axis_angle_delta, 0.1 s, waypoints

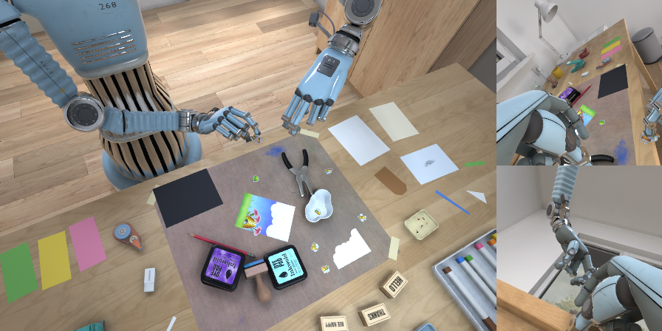R 460 272 -6, 81 46 -36, 31 19 93, 22, tips 17 56 128, 17 120 127, 7 70 82, -9 63 72, -20 61 63. L 542 352 118, -2 3 -100, -50 87 4, 40, tips 17 -60 127, 25 -117 127, 7 -117 127, -9 -63 72, -20 -61 63. Camera 880 26 641, -44 26 -86, 44 90 4

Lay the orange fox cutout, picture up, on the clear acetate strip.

right position: 0.2 0.1 0.1; rotation: 0.53 -0.85 0.00 3.5; gripper: 1.7; thumb: -0.1 0.4 0.0; index: 0.0 -0.5 0.0; middle: 0.0 -0.1 0.0; ring: -0.1 0.0 0.0; little: 0.1 0.0 0.0
left position: 0.0 -0.1 0.0; rotation: 0.22 -0.74 -0.64 0.4; gripper: 3.0; thumb: 0.0 -0.5 -0.1; index: 0.0 0.5 0.0; middle: 0.0 0.5 0.0; ring: 0.0 0.0 0.0; little: 0.1 0.0 0.0
